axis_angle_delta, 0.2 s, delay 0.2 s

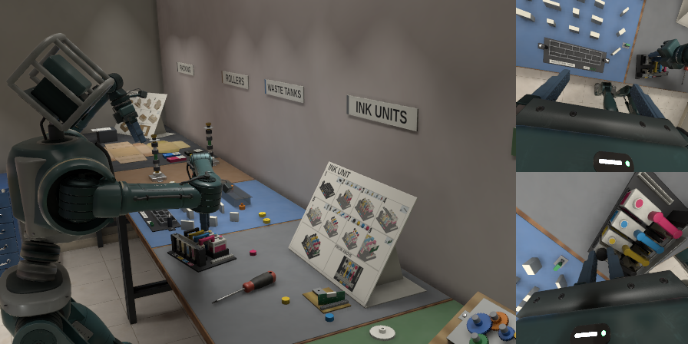R 440 89 74, 0 0 -100, -52 -86 0, 19. L 316 387 319, 33 -16 -93, -2 -99 16, 110. Base. Camera -49 -1510 703, 38 89 -27, 92 -40 -4

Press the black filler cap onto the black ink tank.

right position: -0.1 -0.1 -1.9; gripper: 0.9
left position: 0.0 0.0 0.0
base: 0.0 0.0 0.0
